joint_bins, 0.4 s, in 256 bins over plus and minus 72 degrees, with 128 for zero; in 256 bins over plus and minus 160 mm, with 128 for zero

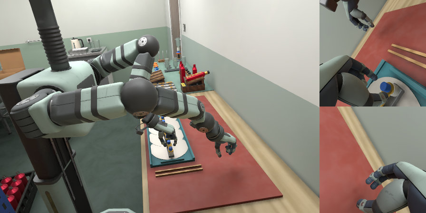R joints 102 8 47 73 27 4 -42, 623 -25 897, 0 0 -100, 91 42 0, 29, tips 12 18 105, 20 60 105, 6 60 105, -9 34 55. L joints 114 -6 44 129 64 43 42, 406 58 890, 10 -1 -100, -99 4 -10, 16, tips 12 -19 104, 13 -59 105, 5 -37 60, -9 -34 55. Torso joints 770. Base. Camera 466 -693 1434, -10 90 -43, 99 6 -10

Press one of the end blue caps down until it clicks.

128 128 128 128 128 128 128 92 128 128 128 128 128 128 128 128 128 128 128 128 129 133 125 133 120 140 113 53 128 128 128 128 127 128 128 128 129 128 128 128 128 128 128 128
